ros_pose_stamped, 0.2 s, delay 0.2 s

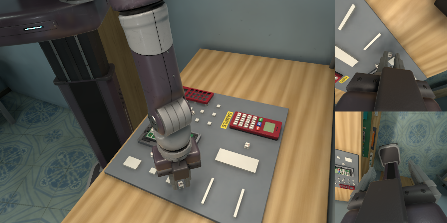R 341 -77 287, 0 0 -100, 0 -100 0, 94. L 401 392 58, 0 0 -100, 20 -98 0, 20. Base. Camera 716 427 572, -74 -9 -67, -1 99 -12
right_pose: {position: {x: 0.3414, y: -0.0765, z: 0.2868}, orientation: {x: 1.000, y: 0.000, z: -0.001, w: 0.001}}
right_gripper: {position: 0.0940}
left_pose: {position: {x: 0.4008, y: 0.3925, z: 0.0584}, orientation: {x: 0.995, y: 0.102, z: -0.002, w: 0.001}}
left_gripper: {position: 0.0202}
base: {forward: 0.0000, left: 0.0000, turn_left: 0.000}

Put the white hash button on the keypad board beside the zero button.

right_pose: {position: {x: 0.3414, y: -0.0766, z: 0.2868}, orientation: {x: 1.000, y: 0.000, z: 0.000, w: 0.000}}
left_pose: {position: {x: 0.4004, y: 0.3928, z: 0.0370}, orientation: {x: 0.995, y: 0.101, z: -0.001, w: 0.001}}
